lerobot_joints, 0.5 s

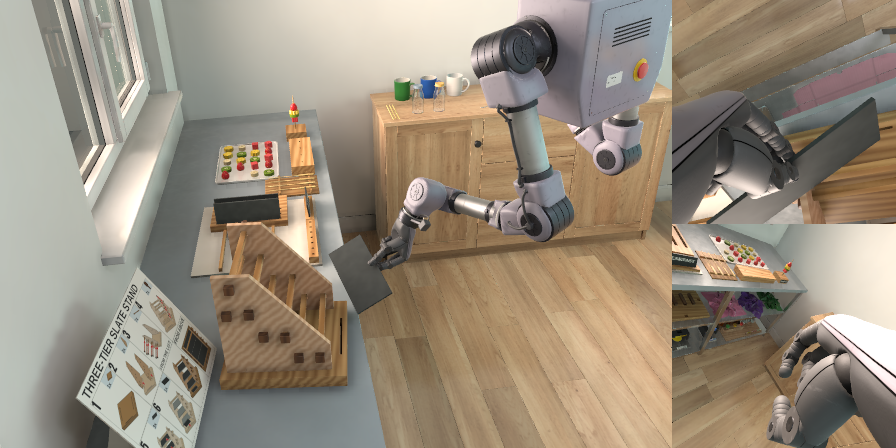R joints -6 1 139 0 -92 0, 401 -276 377, 7 -1 -100, 100 0 7, 9, tips 15 29 108, 22 63 110, 5 44 74, -11 40 66, -27 38 59. L joints -24 -6 106 -34 -67 -98, 280 377 177, 31 87 -39, -2 41 91, 0, tips 16 -41 124, 21 -55 126, 5 -54 124, -12 -43 55, -28 -40 50. Torso joints 678. Base. Camera -805 1202 1083, 72 -48 -50, -58 -81 -6
{"right_j1.pos": -5.7, "right_j2.pos": 1.2, "right_j3.pos": 138.6, "right_j4.pos": 0.2, "right_j5.pos": -91.8, "right_j6.pos": 0.4, "right_grip.pos": 10, "right_thumb_x.pos": 15.4, "right_thumb_y.pos": 28.9, "right_thumb_z.pos": 108.2, "right_index_x.pos": 22.4, "right_index_y.pos": 63.2, "right_index_z.pos": 109.7, "right_middle_x.pos": 5.0, "right_middle_y.pos": 43.5, "right_middle_z.pos": 73.9, "right_ring_x.pos": -11.3, "right_ring_y.pos": 40.1, "right_ring_z.pos": 66.3, "right_little_x.pos": -27.0, "right_little_y.pos": 37.5, "right_little_z.pos": 59.4, "left_j1.pos": -24.1, "left_j2.pos": -6.1, "left_j3.pos": 105.6, "left_j4.pos": -34.1, "left_j5.pos": -66.6, "left_j6.pos": -97.6, "left_grip.pos": 0, "left_thumb_x.pos": 15.6, "left_thumb_y.pos": -41.0, "left_thumb_z.pos": 124.1, "left_index_x.pos": 21.1, "left_index_y.pos": -54.8, "left_index_z.pos": 125.7, "left_middle_x.pos": 5.0, "left_middle_y.pos": -53.8, "left_middle_z.pos": 124.1, "left_ring_x.pos": -11.8, "left_ring_y.pos": -42.9, "left_ring_z.pos": 55.3, "left_little_x.pos": -27.8, "left_little_y.pos": -40.3, "left_little_z.pos": 50.3, "t1.pos": 678.0, "forward.pos": 0.0, "left.pos": 0.0, "turn_left.pos": 0.0}

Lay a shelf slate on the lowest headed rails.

{"right_j1.pos": -5.7, "right_j2.pos": 1.1, "right_j3.pos": 138.6, "right_j4.pos": 0.1, "right_j5.pos": -91.7, "right_j6.pos": 0.3, "right_grip.pos": 10, "right_thumb_x.pos": 15.6, "right_thumb_y.pos": 28.6, "right_thumb_z.pos": 108.3, "right_index_x.pos": 22.1, "right_index_y.pos": 63.3, "right_index_z.pos": 109.6, "right_middle_x.pos": 5.0, "right_middle_y.pos": 43.6, "right_middle_z.pos": 73.8, "right_ring_x.pos": -11.4, "right_ring_y.pos": 40.0, "right_ring_z.pos": 66.0, "right_little_x.pos": -27.3, "right_little_y.pos": 37.5, "right_little_z.pos": 59.5, "left_j1.pos": -38.0, "left_j2.pos": 3.0, "left_j3.pos": 88.3, "left_j4.pos": -68.5, "left_j5.pos": -38.3, "left_j6.pos": -62.8, "left_grip.pos": 0, "left_thumb_x.pos": 22.6, "left_thumb_y.pos": -80.0, "left_thumb_z.pos": 101.1, "left_index_x.pos": 19.1, "left_index_y.pos": -29.8, "left_index_z.pos": 112.7, "left_middle_x.pos": 5.0, "left_middle_y.pos": -35.8, "left_middle_z.pos": 113.1, "left_ring_x.pos": -11.7, "left_ring_y.pos": -42.9, "left_ring_z.pos": 55.3, "left_little_x.pos": -27.6, "left_little_y.pos": -40.4, "left_little_z.pos": 50.2, "t1.pos": 678.1, "forward.pos": 0.0, "left.pos": 0.0, "turn_left.pos": 0.0}
